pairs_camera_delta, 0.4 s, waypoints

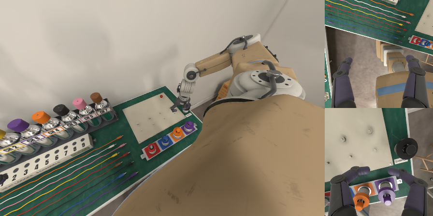R 117 17 743, -4 54 84, 97 -18 16, 38, tips 0 -27 130, 0 27 131. L -331 165 145, 0 63 77, 65 -59 48, 126, tips 0 75 146, 0 -74 147. Base. Head -49 51. Camera 665, 0 -63 -77

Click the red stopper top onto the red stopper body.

R: position x=-83 y=-108 z=+88 rotation rx=+11.2 ry=-5.0 rz=-1.1 thumb thumb_x=+0 thumb_y=+0 thumb_z=+0 index index_x=+0 index_y=+0 index_z=+0 | L: position x=+0 y=+0 z=+0 rotation rx=+0.1 ry=+0.0 rz=+0.0
